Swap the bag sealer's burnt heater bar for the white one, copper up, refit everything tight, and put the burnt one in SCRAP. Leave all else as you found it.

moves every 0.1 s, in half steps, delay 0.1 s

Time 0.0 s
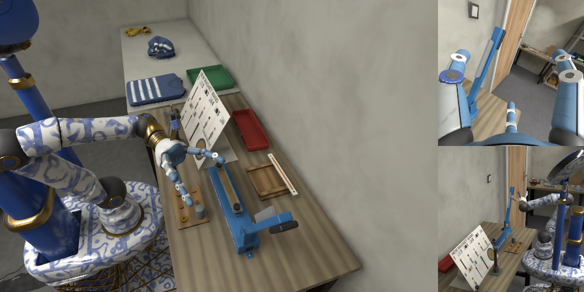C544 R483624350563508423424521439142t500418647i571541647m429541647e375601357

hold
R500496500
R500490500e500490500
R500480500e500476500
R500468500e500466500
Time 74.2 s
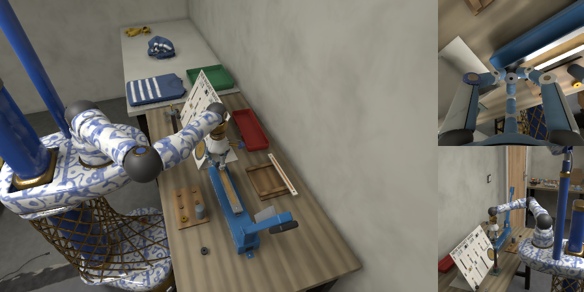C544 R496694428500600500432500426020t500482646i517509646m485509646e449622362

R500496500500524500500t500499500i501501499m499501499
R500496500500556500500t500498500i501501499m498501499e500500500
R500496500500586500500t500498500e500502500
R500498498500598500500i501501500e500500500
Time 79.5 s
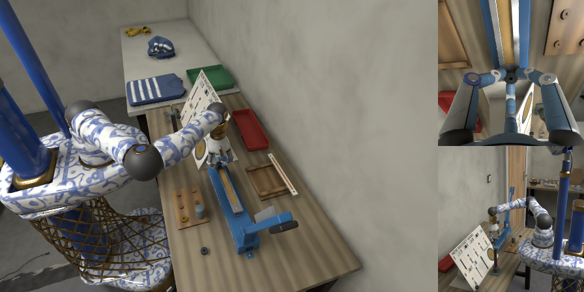C544 R496694428500600499402500521019t500482646i516509646m485508646e449621362

R500498500498400500500
R500498498500400500500e497504497
R500500500500406500500
R500500500500442500500
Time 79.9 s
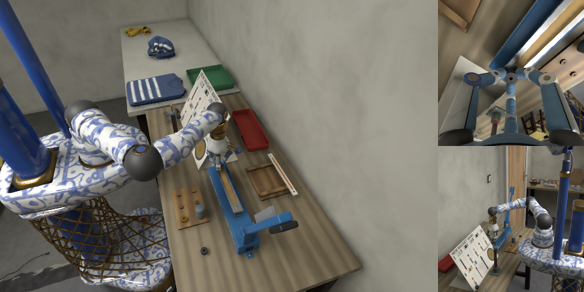C544 R496694428500600499416500446019t500482646i516509646m485508646e449621362

R500498500500480500500
hold
hold
R500498500500502500500t500509496i489493494m512495494
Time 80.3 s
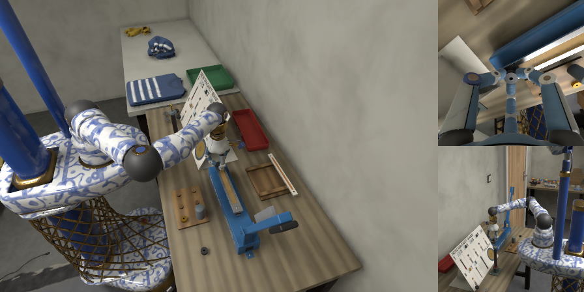C544 R496694428500600500433500426019t500482646i516509646m485508646e449621362

R500496500500506500500t500503499i496497498m504498498
R500496500500512500500t500499500i501500500m499500500e500504500
R500496500500524500500t500499500i501501500m499500500
R500496500500556500500t500498500i501501500m499501500e500498500
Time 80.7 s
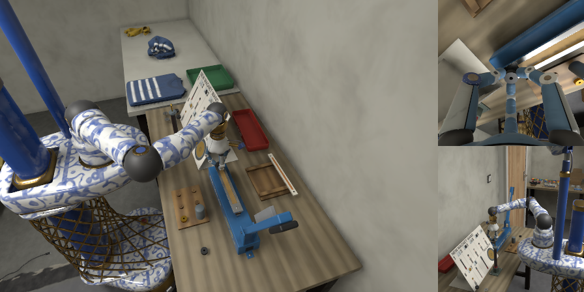C544 R496694428500600500427500431023t500481646i518509646m484509646e449621362

R500496500500586498500t500498500i501501500m498501500e500498500
R500498500500598498500i502501500
R500500500500600500500m498501500e500496500
R500500500502602500500t500498500m498501500e500502500
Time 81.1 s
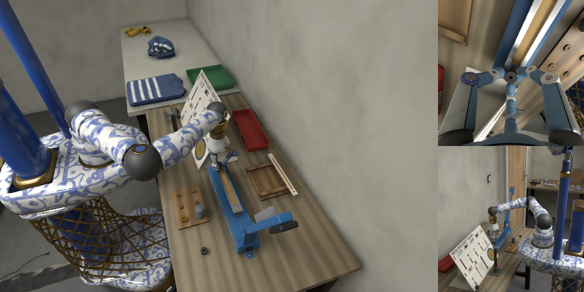C544 R496693428500600499401500489027t500478646i519510646m482510646e449620362

R498500500502602500500i501501500m498501500e500502500
R498500500500602500500e503500503
R500500500500602498500t500499500m499501500
R500498500500602498500e500498500
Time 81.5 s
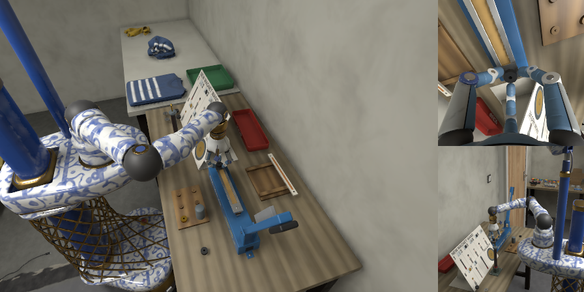C544 R496693428500600499422500562030t500477646i520511646m480511646e449620362

R500498500500602500500
R500500500500602500500e503500503
R500500500502602500500
R500500500501602498500e497498497
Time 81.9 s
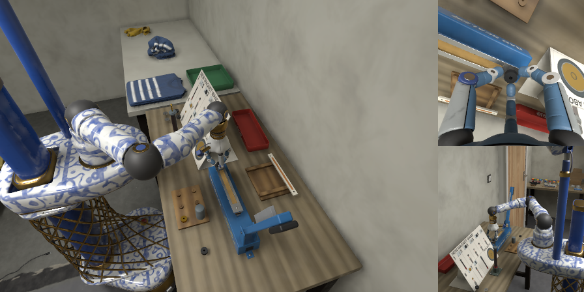C544 R496693428499600499488501599031t500476646i520511646m480512646e449620362

R500500500500602498500
R500500500500602500500e500500500
R500498500502602500500
R500500500502602500500e500500500
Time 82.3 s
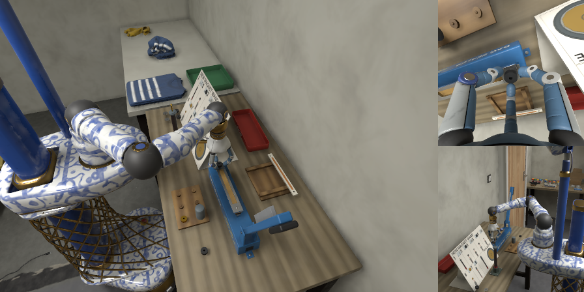C544 R496693428499600500562501578031t500476646i520511646m479512646e449619362

R500502500500602500500
R500502500500600498500e500500500
R500502500500600498500
R500502500502602500500e500496502
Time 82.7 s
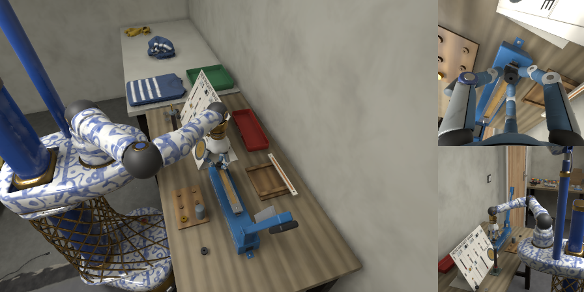C544 R496694428500600499599500512031t500476646i520511646m479512646e449618363

R500502500502596500500e497500497
R500500498500558498500
R500500500500520500500
hold
